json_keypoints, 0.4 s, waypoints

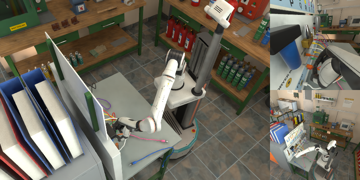R 675 321 186, 60 8 -80, 14 -99 0, 0, tips 25 56 155, 26 75 157, 9 64 89, -14 61 79, -31 60 72. Base. Camera 831 953 1409, -26 -58 -77, -92 39 1
{"arm": {"points": [603.0, 311.7, 281.4, 673.4, 331.2, 185.7, 676.1, 311.4, 185.7], "thumb": [24.7, 55.7, 154.8], "index": [26.3, 75.3, 157.0], "middle": [9.5, 64.0, 88.7], "ring": [-14.2, 61.1, 79.1], "little": [-31.5, 60.1, 71.8]}, "base": [0.0, 0.0, 0.000]}

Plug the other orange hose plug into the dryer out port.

{"arm": {"points": [611.6, 309.8, 287.3, 680.6, 334.5, 191.7, 684.7, 314.5, 191.7], "thumb": [25.5, 63.3, 150.9], "index": [27.6, 68.3, 153.0], "middle": [9.4, 63.8, 89.1], "ring": [-14.3, 61.0, 79.2], "little": [-30.6, 59.5, 72.1]}, "base": [-0.4, 0.3, 0.000]}
